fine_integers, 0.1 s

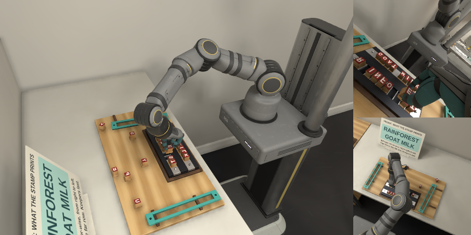R 462 50 86, 9 -14 -99, -100 0 -10, 6, tips 13 26 104, 13 51 105, 6 38 53. Base. Camera 732 646 754, -34 -70 -63, -92 40 5
46219,5029,8632,21802,-21991,2615,610,1314,2568,10420,1301,5100,10518,567,3774,5266,0,0,0

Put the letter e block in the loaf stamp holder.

46253,4994,7988,21932,-21934,2505,0,1370,3900,10021,1507,3861,10098,566,3776,5256,5,8,2
